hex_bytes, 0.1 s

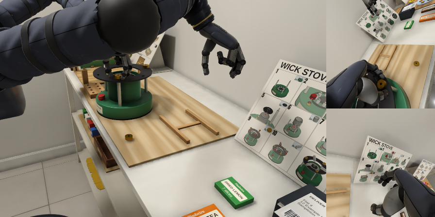R 162 217 694, 0 100 1, 99 0 -13, 56, tips 15 11 124, 24 82 125, 6 82 126, -10 40 66, -21 39 60. L -158 295 879, 0 100 -2, -99 1 14, 29, tips 15 -25 124, 23 -69 126, 6 -69 125, -10 -40 66, -22 -40 58. Base. Camera 479, 1 43 90, 100 -2 0

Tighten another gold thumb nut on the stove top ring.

8008008008008008006B28008008008008008008008008008008008008008008008067FB8028088005A5B1B800800800800800800800800800800800800800800800800800800
